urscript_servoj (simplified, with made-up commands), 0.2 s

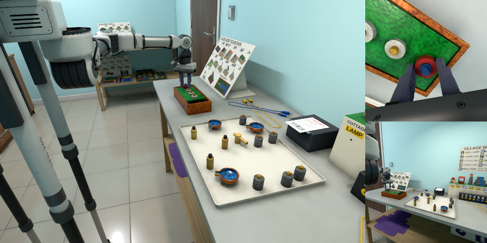R joints -77 94 96 80 86 85 136, 715 360 871, 0 0 -100, -66 75 0, 32. Torso joints 625. Base. Camera 315 -689 1262, 29 83 -48, 93 -35 -4
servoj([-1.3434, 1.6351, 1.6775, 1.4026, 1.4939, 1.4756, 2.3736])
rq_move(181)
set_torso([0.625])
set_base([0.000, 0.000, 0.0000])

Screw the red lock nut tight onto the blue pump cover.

servoj([-1.3422, 1.6279, 1.6715, 1.3974, 1.4976, 1.4831, 2.7634])
rq_move(158)
set_base([0.000, 0.000, 0.0001])
